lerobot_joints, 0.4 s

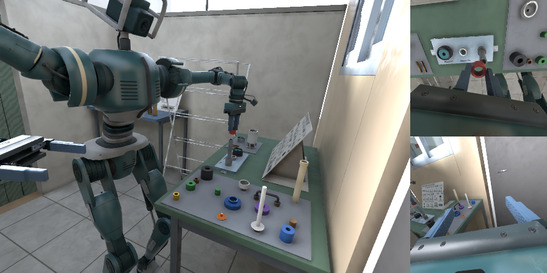R joints -2 125 -67 129 68 71 4, 320 -362 264, 82 57 -4, 57 -82 0, 110. L joints 110 83 -109 127 92 -88 37, 339 339 195, 1 0 -100, -12 -99 0, 31. Torso joints 405. Base. Camera 759 -516 458, -53 79 -31, 82 57 7
{"right_j1.pos": -1.7, "right_j2.pos": 125.2, "right_j3.pos": -67.0, "right_j4.pos": 129.3, "right_j5.pos": 68.4, "right_j6.pos": 71.3, "right_j7.pos": 4.1, "right_grip.pos": 100, "left_j1.pos": 109.6, "left_j2.pos": 82.5, "left_j3.pos": -109.2, "left_j4.pos": 126.9, "left_j5.pos": 91.9, "left_j6.pos": -88.3, "left_j7.pos": 36.8, "left_grip.pos": 28, "t1.pos": 404.8, "forward.pos": 0.0, "left.pos": 0.0, "turn_left.pos": 0.0}

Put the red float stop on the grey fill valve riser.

{"right_j1.pos": -1.7, "right_j2.pos": 125.2, "right_j3.pos": -67.0, "right_j4.pos": 129.3, "right_j5.pos": 68.4, "right_j6.pos": 71.3, "right_j7.pos": 4.1, "right_grip.pos": 100, "left_j1.pos": 107.9, "left_j2.pos": 83.1, "left_j3.pos": -109.9, "left_j4.pos": 129.9, "left_j5.pos": 90.4, "left_j6.pos": -86.6, "left_j7.pos": 39.3, "left_grip.pos": 0, "t1.pos": 404.9, "forward.pos": 0.0, "left.pos": 0.0, "turn_left.pos": 0.0}
